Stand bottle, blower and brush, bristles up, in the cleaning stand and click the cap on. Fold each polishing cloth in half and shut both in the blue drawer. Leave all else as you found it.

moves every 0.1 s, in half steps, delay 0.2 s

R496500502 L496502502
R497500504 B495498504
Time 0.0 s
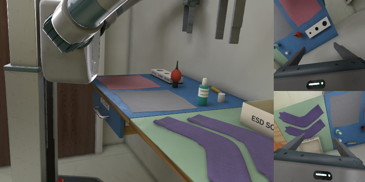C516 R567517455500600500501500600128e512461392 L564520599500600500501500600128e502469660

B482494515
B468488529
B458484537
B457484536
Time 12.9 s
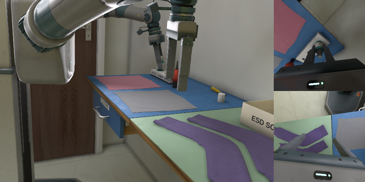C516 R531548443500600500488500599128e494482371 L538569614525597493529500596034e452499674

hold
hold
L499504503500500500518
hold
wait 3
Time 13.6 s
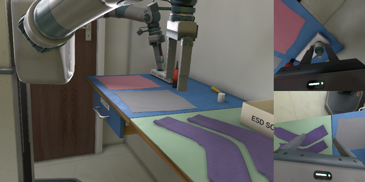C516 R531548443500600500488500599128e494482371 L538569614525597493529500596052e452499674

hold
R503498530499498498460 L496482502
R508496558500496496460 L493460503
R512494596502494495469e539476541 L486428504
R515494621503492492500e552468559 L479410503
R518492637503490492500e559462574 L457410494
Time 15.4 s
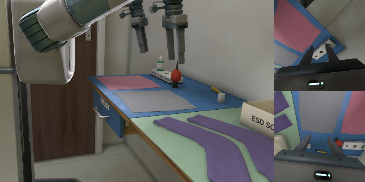C516 R542543519516599505470500595076e526462433 L514548606525597493529500596052e439495677

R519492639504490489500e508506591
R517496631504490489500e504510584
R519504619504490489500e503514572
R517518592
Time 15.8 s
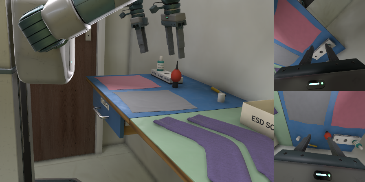C516 R545542543520598508464500593076e528462455 L514548606525597492529500596052e439495677

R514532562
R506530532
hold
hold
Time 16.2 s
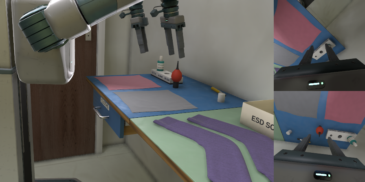C516 R548545558523597510461500592076e528465471 L514548606525597492529500596052e439495677

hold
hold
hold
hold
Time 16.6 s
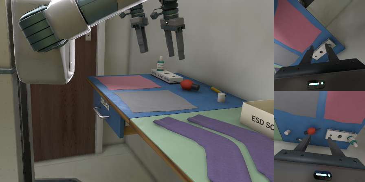C516 R548546558524597510461500592076e529466472 L514548606525597492529500596052e439495677

R504502498499514498500
R509506496500530496500
R516510492498552492500
R520512491497568488500
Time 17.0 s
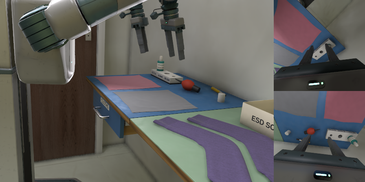C516 R549546558525596509465500593076e529466472 L514548606525597492529500596052e439495677

R521514488498578486500e479474530
R521514488498582486500e479478534
R520514486497582484500e479484536
R517514485498582486500e483494539
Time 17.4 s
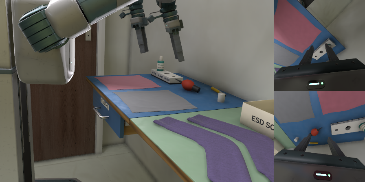C516 R552548556532595497504502600076e526464479 L514548606525597492529500596052e439495677

R517518485498576486500
R516522488499564487500
R517532490498542492500
R516538492
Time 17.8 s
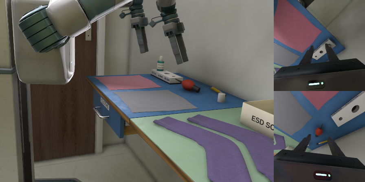C516 R555551553534592479549501587076e521463490 L514548606525597492529500596052e439495677

R511532495
hold
hold
hold
